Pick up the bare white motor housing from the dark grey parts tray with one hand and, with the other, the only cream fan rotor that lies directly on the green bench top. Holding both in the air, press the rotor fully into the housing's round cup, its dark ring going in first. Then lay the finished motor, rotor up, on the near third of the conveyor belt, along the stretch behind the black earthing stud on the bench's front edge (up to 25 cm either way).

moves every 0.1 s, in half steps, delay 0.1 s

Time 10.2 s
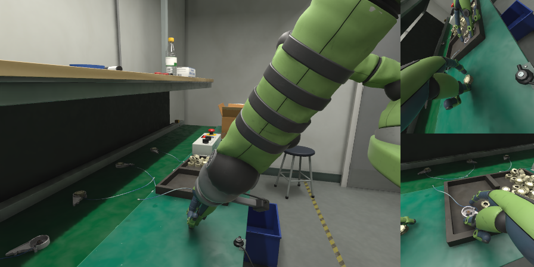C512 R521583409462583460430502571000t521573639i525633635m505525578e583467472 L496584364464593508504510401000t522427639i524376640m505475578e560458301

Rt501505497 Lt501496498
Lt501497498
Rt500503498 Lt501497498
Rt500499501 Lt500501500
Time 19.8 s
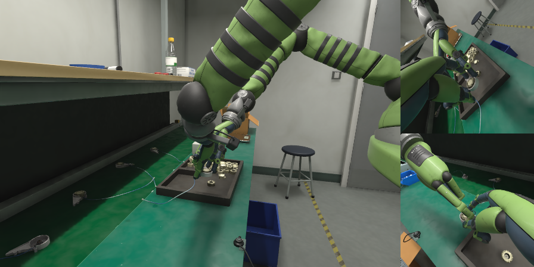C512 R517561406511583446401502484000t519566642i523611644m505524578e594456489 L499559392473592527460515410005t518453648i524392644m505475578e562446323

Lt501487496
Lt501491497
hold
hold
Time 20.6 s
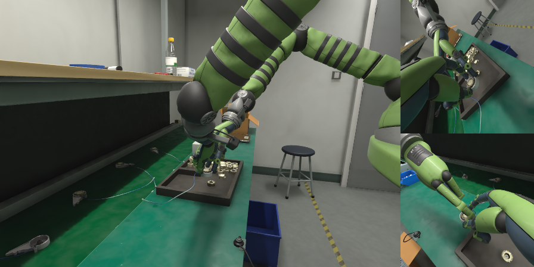C512 R517561406511583446401502484000t519566642i523611644m505524578e594456489 L499559391473592527460515410000t520435641i523393644m505476578e562446322

L495496475
L496500478t500499500
L497504486
L499506494t500501500
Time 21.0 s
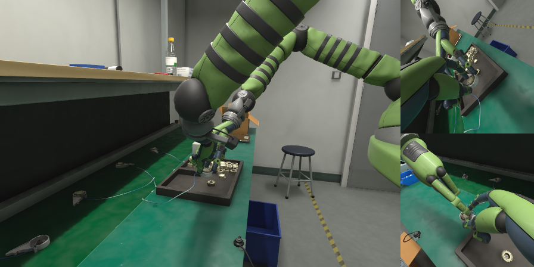C512 R517561406511583446401502484000t519566642i523611644m505524578e594456489 L498558388473592527460515410000t521432641i523393644m505475578e562445321

Lt500501500
L502502500
Lt499500500
Lt500499500i499501500
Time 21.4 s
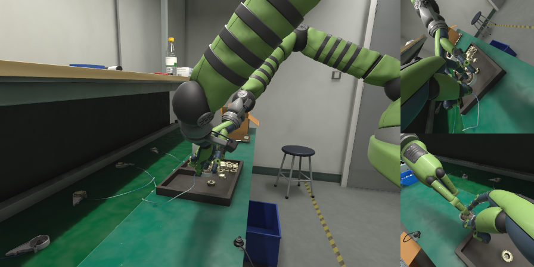C512 R517561406511583446401503484000t519566642i523611644m505524578e594456489 L497559387473592527460515410000t521433641i523392644m505475578e562446321

hold
Lt500500501
L502498500t499501500i500500501
L503492495i501500501
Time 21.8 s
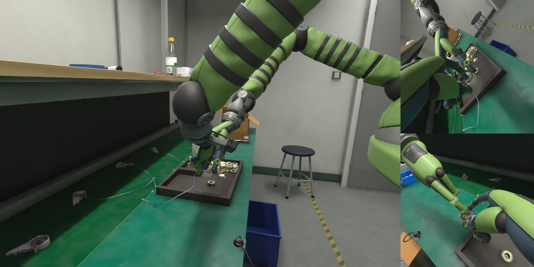C512 R517561406511583446401503484000t519566642i523611644m505524578e594456489 L497559387473592528460515410000t521433641i522393644m505475578e562446321

L502484491i502500501
L503474483t500499500i502501500
L503464473i500500499
L505456456t500500501
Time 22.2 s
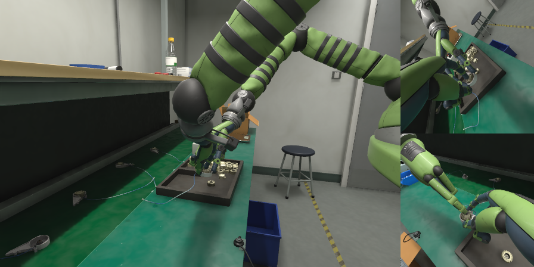C512 R517561406511583446401503484000t519566642i523611644m505524578e594456489 L497558386473592527460515410000t520433641i524393645m505475578e563445320

R498498500 L507448437t500501500
R485498495 L511444414t500502500
R463498491500502500500 L515440397e540464447
R438500484500506500500 L521444383t500499500
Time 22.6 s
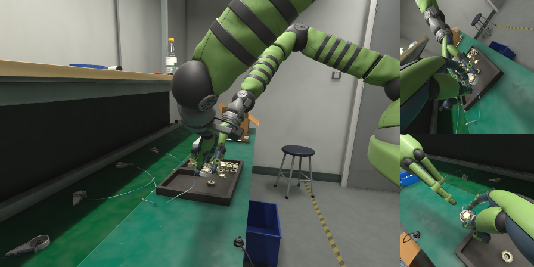C512 R516561406511583446401502484000t519566642i523611644m505524578e594456488 L498550377473592527460515410000t521433641i524393644m505475578e567440316

R412500479500510500500 L522448381t500497499
R388502472500516502500 L525458393t500498499
R373504467500522502500 L522468410t499501500
R364508463500528502500 L520476430t499502501
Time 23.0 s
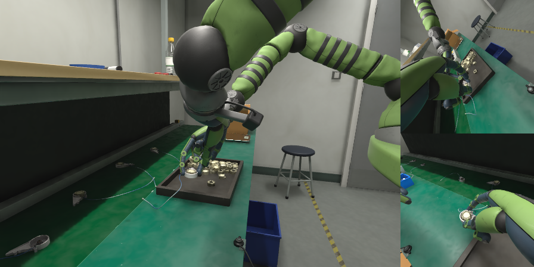C512 R504561403509583445401503488000t519566642i523611644m505524578e589459480 L501542360472592528460515410000t521432641i524393644m505475578e574434308

R363512459502534502500 L516482448t500500501
R364516457502542502500 L512488469
R372520455502548502500 Lt500501500
R384524454500552502500
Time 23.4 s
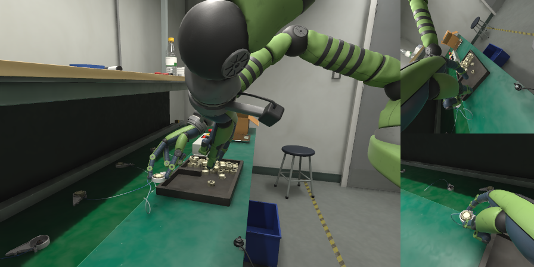C512 R482564397501583445400503504000t519566642i523611644m505524578e581465460 L503539350473592528460515410000t521433642i524393644m505475578e578432304

R395530456501554504500 L502498500t499500500
R410536459501554504500 Lt500499500
R422542461501552504500
R440550467501540504500 Lt500501500
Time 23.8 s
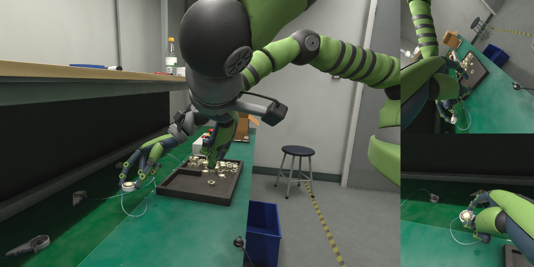C512 R464569391486583447405504531000t519566642i523611644m505524578e578475432 L503539349473592527460515410000t520433641i524393644m505475578e578431304

R458556474501526504500 Lt499502500
R476556484
R488552492 Lt500500501
R497540496 Lt501497499
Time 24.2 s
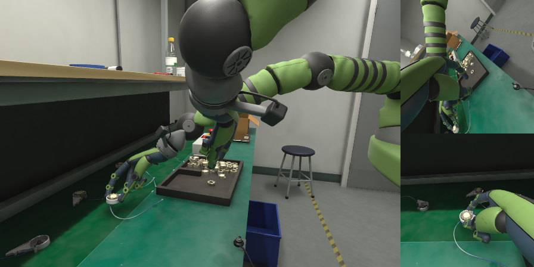C512 R455578387476583450412503547000t519566642i523611644m505524578e579494415 L503539349473592527460515410000t520434641i524393644m505475578e578431304

R500530500500502502500 Lt500499500
R503522504 Lt500501500
R503516504
hold
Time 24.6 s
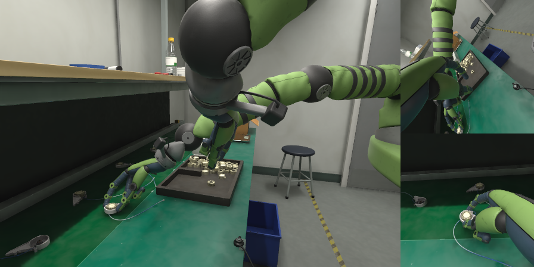C512 R454584386475583451412502548000t519566642i523611644m505524578e579501415 L503539349473592527460515410000t521433641i524393644m505475578e578431304

Lt499500500
Lt500499500
hold
hold
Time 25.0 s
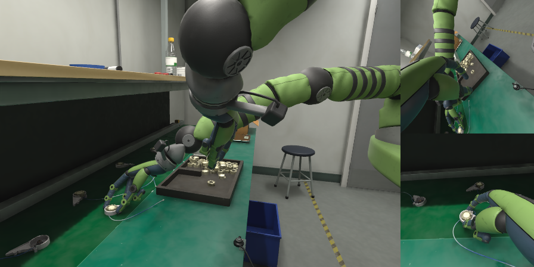C512 R454584386474583451412502548000t519566642i523611644m505524578e579502415 L503539349473592527460515410000t521433641i524393644m505475578e578431304

Rt503508496i500502499 Lt499501500
Rt503507497i501517494
Rt503503498i501517494
Rt502503499i501517493 Lt500499500
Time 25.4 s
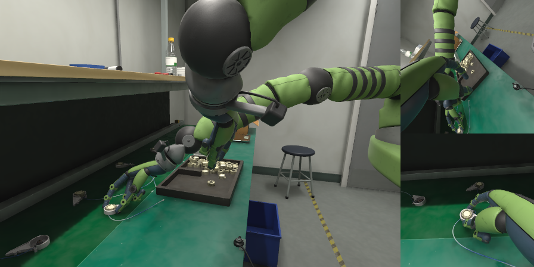C512 R454585386475583451413502548000t521570640i523619641m505524578e579502415 L503539349473592527460515410000t520433641i524393644m505475578e578431304

Rt500504498i500508496
Ri500499500 Lt500499500
Rt499501499i500495502 Lt500501500
Rt499500500i500496502 Lt500502500
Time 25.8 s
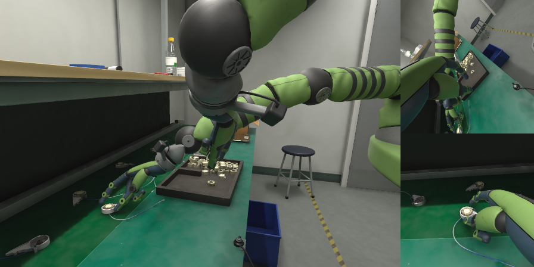C512 R454585386475583451413502548000t522575638i524633635m505525578e579502415 L503539349473592527460515410000t520433641i524393644m505475578e578431304

hold
Lt499500500
Lt500497499
hold
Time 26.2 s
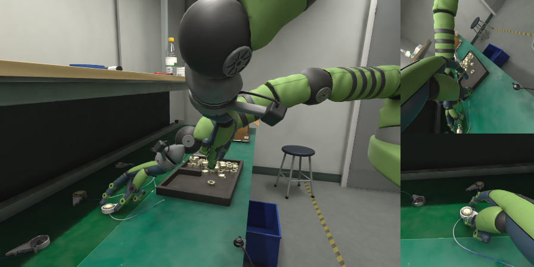C512 R454585386475583451413502548000t522574638i524629637m505525578e579502415 L503539349473592527460515410000t521433641i524393644m505475578e578431304

Lt500500501
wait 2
Lt500501500
hold
R505496503
Lt500499500
Lt500498500
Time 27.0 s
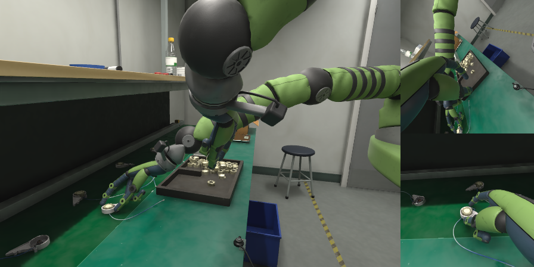C512 R454585386475583451412502548000t522574638i524629637m505525578e579502415 L503539349473592527460515410000t521433641i524393644m505475578e578431304

Lt500499500
Lt499501500
Lt499503501
Lt499502501
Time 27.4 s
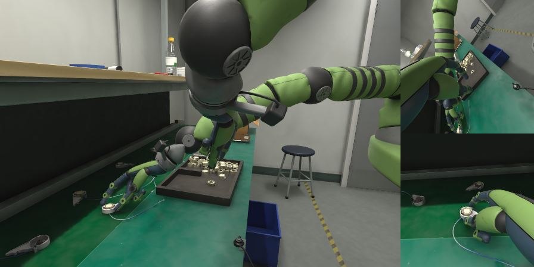C512 R454585386475583451412502548000t522574638i524629637m505525578e579501415 L503539349473592527460515410000t521432641i524393644m505475578e578431304

Lt500501500
R504488501
R506478501
R507464503 Lt500499500
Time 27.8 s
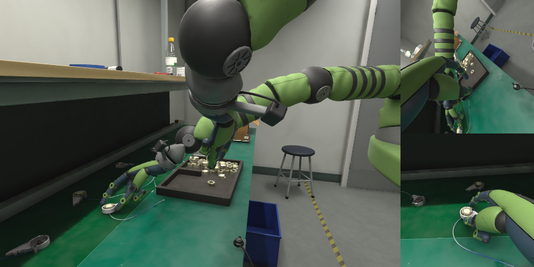C512 R454584386475583451413502548000t522574638i524629637m505525578e579501415 L503539349473592527460515410000t521433641i524393644m505475578e578431304

R509452506 Lt500498500
R519434512 Lt499500500
R530418518 Lt499502500
R556408523i500501500 Lt499503501
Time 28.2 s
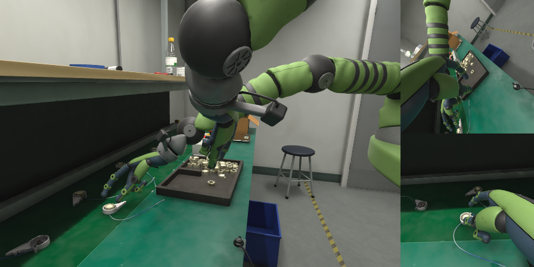C512 R455577387474583451413502549000t522574638i524629637m505525578e579493414 L503539349473592527460515410000t521432641i524393644m505475578e578431304

R583406526 Lt500501500
R608416520 Lt500499500
R625430513 Lt500499500
R622450505
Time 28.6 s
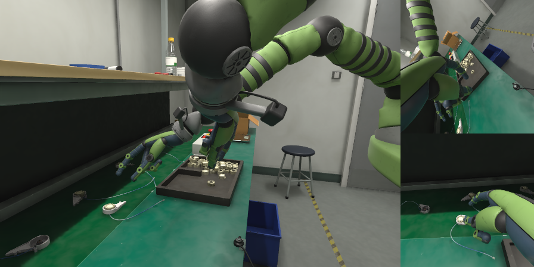C512 R467563391474583451413501549000t522574638i524630637m505525578e583468418 L503539349473592528460515410000t521433641i524393644m505475578e578431304

R607466502 Lt500501500
R584478499 Lt500501500
R563486499
R539490500 L502498502t500500501
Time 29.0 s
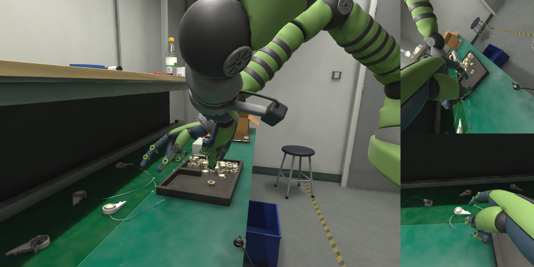C512 R483558391474583451413501549000t522574638i524630637m505525578e590450424 L503539349473592527460515410000t521433641i524393644m505475578e578431304

R522494499
hold
hold
hold
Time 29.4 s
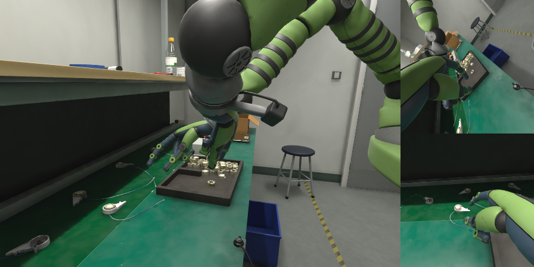C512 R487557391475583451412502548000t522574638i524630637m505525578e592447425 L503539349473592527460515410000t521433641i524393644m505475578e578431304

hold
hold
R500498502
hold
R500500502
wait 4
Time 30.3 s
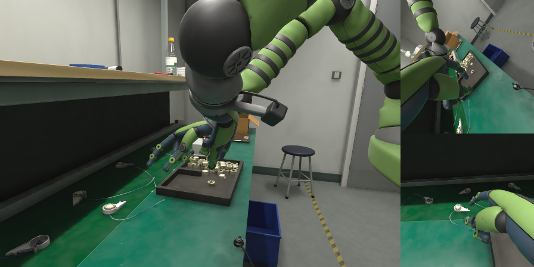C512 R487557391475583451412502548000t522574638i524630637m505525578e592447425 L503539349473592527460515410000t521433641i524393644m505475578e578431304

hold
hold
hold
hold
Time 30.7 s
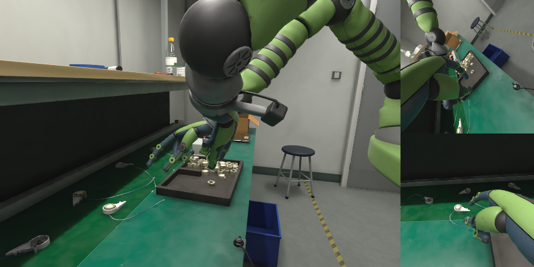C512 R487557391475583451412502548000t522574638i524630637m505525578e592447425 L503539349473592527460515410000t521433641i524393644m505475578e578431304

hold
hold
hold
hold
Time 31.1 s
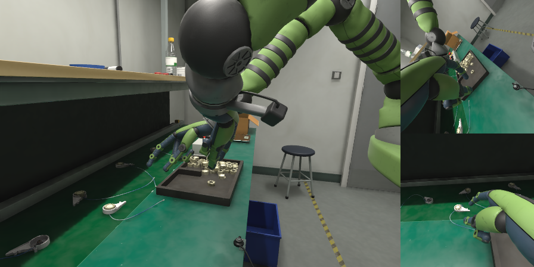C512 R487557391475583451412502548000t522574638i524630637m505525578e592447425 L503539349473592527460515410000t521433641i524393644m505475578e578431304

done
